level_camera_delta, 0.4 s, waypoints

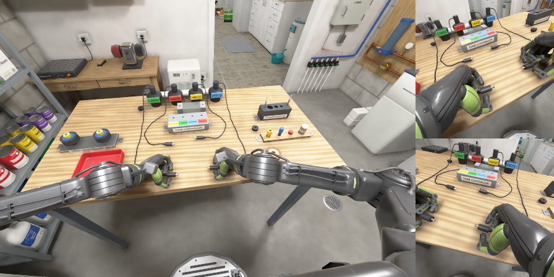R 22 507 315, -48 88 -2, -3 0 100, 15, tips 17 26 106, 17 68 108, 6 43 74, -10 40 66, -22 39 60. L -123 507 288, 47 88 1, 1 1 -100, 14, tips 17 -26 106, 17 -68 107, 6 -43 74, -10 -40 66, -21 -39 60. Base. Camera 504, 0 74 67, 100 0 0

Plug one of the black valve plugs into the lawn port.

R500502500500500500491t500505500i501492500m500501500r500500500l501500499 L500500500500500500492t501495500i501507501m500500500r500500500l500500500 B500500500
